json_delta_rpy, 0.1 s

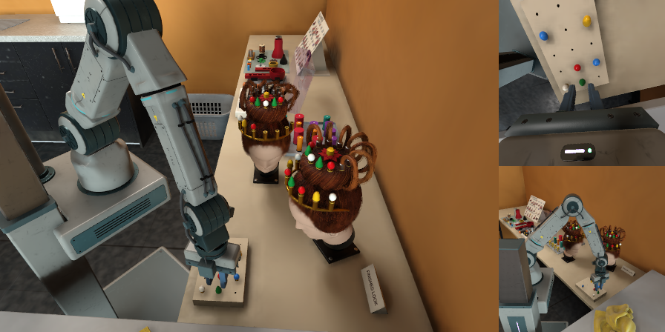R 74 -426 15, 0 0 -100, 46 -89 0, 24. Base. Camera -175 -779 674, 57 55 -61, 68 -74 -2

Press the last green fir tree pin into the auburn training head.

{}
